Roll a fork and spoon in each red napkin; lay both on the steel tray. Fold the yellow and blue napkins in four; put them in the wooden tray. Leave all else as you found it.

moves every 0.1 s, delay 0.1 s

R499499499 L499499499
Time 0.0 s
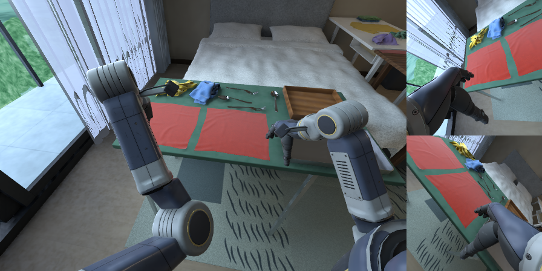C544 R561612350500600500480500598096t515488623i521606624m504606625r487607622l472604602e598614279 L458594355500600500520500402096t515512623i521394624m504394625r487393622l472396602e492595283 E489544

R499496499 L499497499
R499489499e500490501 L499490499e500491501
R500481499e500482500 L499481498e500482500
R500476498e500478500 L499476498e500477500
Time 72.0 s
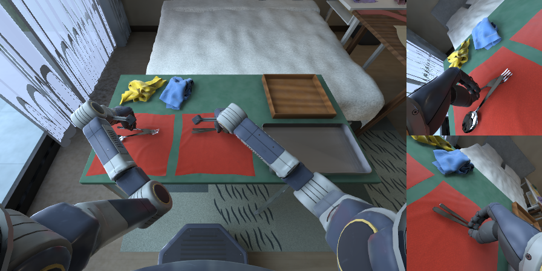C555 R516655362499600501497499600001t515538624i523555625m505555625r490542556l478542551e576622289 L426653361500600501490501400000t515459624i523448625m506449625r490458558l479459553e466625283 E500557

R499508503500501500500
R499508503500501500500 Lr500500501l500500501
R499507502
R500506502500501500500
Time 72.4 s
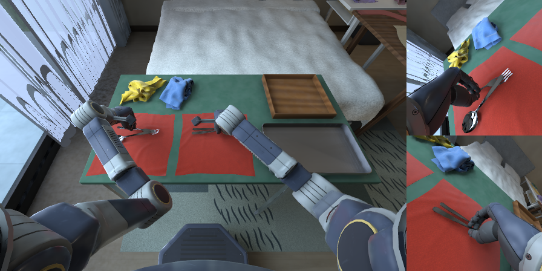C555 R516657362500600500498500600001t515538624i523555625m505555625r490542556l478542551e575622289 L426653361500600501490501400000t515459624i523448625m506449625r490458560l479459554e466625283 E500557

R500504502
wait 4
R500503502
hold
hold
R499503502t500510497m500496499
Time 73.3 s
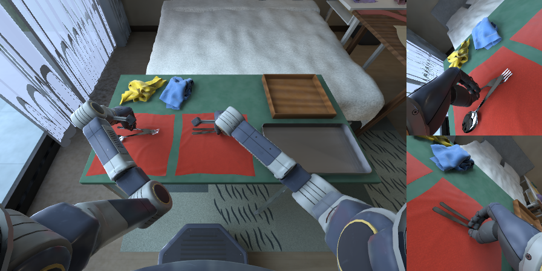C555 R516658362499600501499499600001t515538624i523555625m505555625r490542556l478542551e575623288 L426653361500600501490501400000t515459624i523448625m506449625r490458560l478459554e466625283 E500557

Rt500504499i500497499m500498500
Rt500499500i500501500m500500499
Rt501499500i500502500m500501499
Rt501498499i500504500m500503499
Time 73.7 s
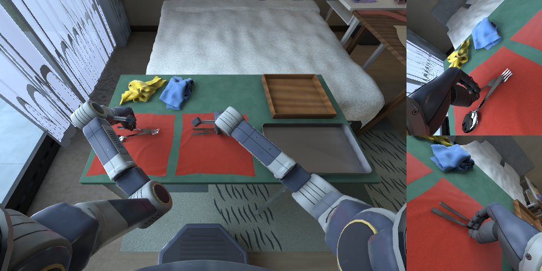C555 R516658362499600501499499600004t515537625i523555625m506556625r490542556l478542551e575623288 L426653361500600501490501400000t515459624i523448625m506449625r490458560l478459554e467625283 E500557

Rt500497500i500504500m500504500
Rt500497500i500504500r500500501
Rr500498503l500500503
Rr500498506l500499504
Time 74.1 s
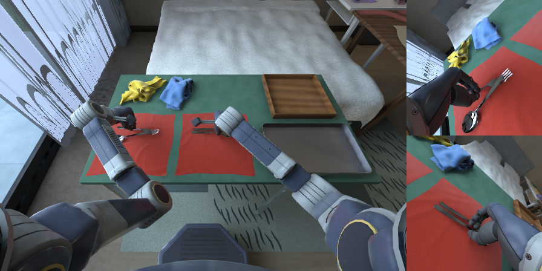C555 R516658362499600501499499600011t515534624i523560625m506560625r490542557l478542551e575623288 L426653361500600501490501400000t515459624i523448625m506449625r490458560l478459554e466625283 E500557

Rt500499500m501501500r500499504l501498506
hold
Rr500500502l500500502
Rl500500502
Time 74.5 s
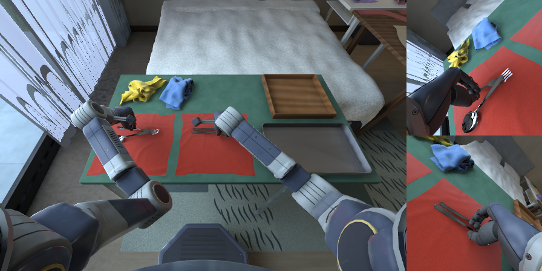C555 R516658362499600501499499600013t515533624i523561625m507561625r490540562l478540557e575623288 L426653361500600501490501400000t515459624i523448625m506449625r490458560l478459554e466625283 E500557

Rr500500502
Rr500500502
Rr500500502l500499501
Rr500500502
hold
R500502502 Lt500502500i501496500m501496500r500501501l501501501
R500500502 L499502503t500518501i502487501m501481502r500500502l500500502
R499498502 L499502503500498500500t500531501i501472501m501469501r500500502l500500502
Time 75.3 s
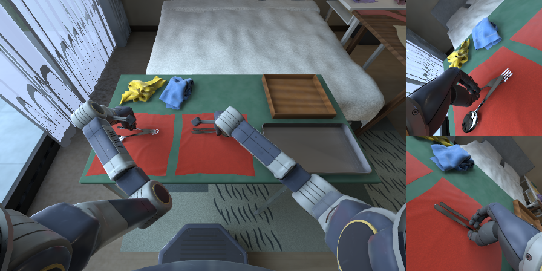C555 R516658362499600500499500600013t515533624i523561625m507561625r490540566l478539560e575622288 L426653361500600501490501400000t515460624i524447625m506447625r490459561l479460555e466625284 E500557

R499496502 L498501503t500531500i500473501m500469500r500500502l500500502
R499494502 L498501503499498500500i499478499r500500502l500500502
R500493502 L498501503499497500500r500500502
R500492502 L498501503500497500500r500500502l500500502
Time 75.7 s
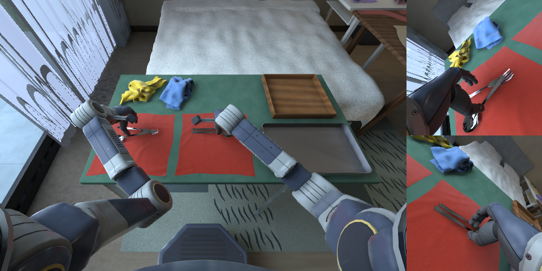C555 R516655362499600501499499600013t515533624i523561625m507561625r490540566l478539560e575622289 L426652362500600500493500400063t515492625i524416626m507414626r490459563l478460558e467625284 E500557

R499492502 L498501503500497500500
R499492501 L498501504500497499500r500501501
R499493501 L498501504500497499500r500501501l501501500
R499493502 L498501503499497500500l501501500
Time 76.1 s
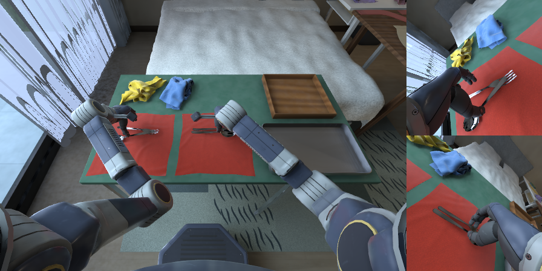C555 R516650362499600501499499600013t515533624i523561625m507561625r490540566l478539560e575621291 L425652362500600500497500400066t515494624i524413625m507413626r490459565l478460559e467625284 E500557

R500494502 L498501503499497500500
R500495502
R500497502e504500497 L499502503500499500500
R499500502 L499502503500499500500
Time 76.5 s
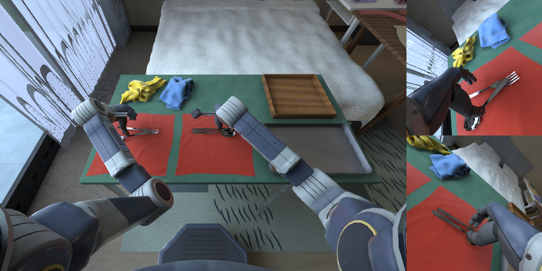C555 R516647362499600501499499600013t515533624i523561625m507561625r490540566l478539560e576620292 L424651363500600500500500400066t515494624i524413625m507413626r490460566l479461559e467624285 E500557

hold
hold
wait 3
L499503501
hold
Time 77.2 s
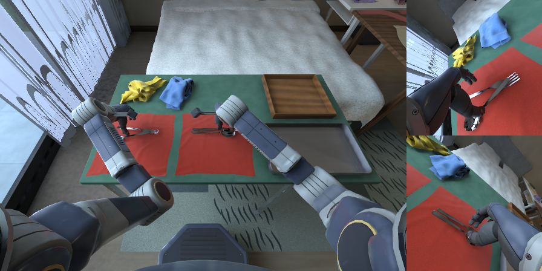C555 R516646362499600500499500600013t515533624i523561625m507561625r490540566l478539560e576620293 L424651363500600500501500400066t515494624i524413625m507413626r490460566l479461559e467624285 E500557

hold
L499504502
L499506502500499500500
L498509502499498500500
